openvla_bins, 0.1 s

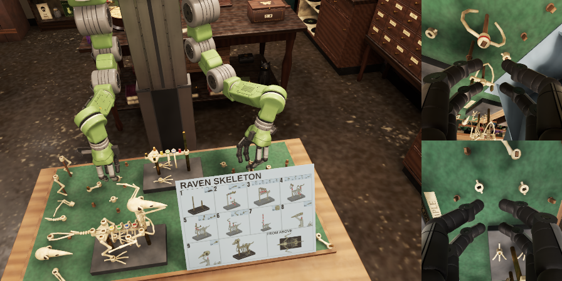R -361 123 1126, 4 73 69, -11 -68 72, 19, tips 18 -17 147, 18 17 147, -18 17 147, -18 -18 146. L 137 78 1124, -26 84 48, 61 53 -59, 23, tips 18 20 146, 18 -20 146, -18 -20 146, -18 20 147. Base. Camera 979, -4 -73 -69

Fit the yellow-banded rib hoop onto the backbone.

128 128 128 128 128 128 37 128 128 128 128 128 128 128 128 128 128 128 128 139 129 133 126 128 130 47 128 128 128 128 128 128 128 128 128 128 128 128 128 128 128
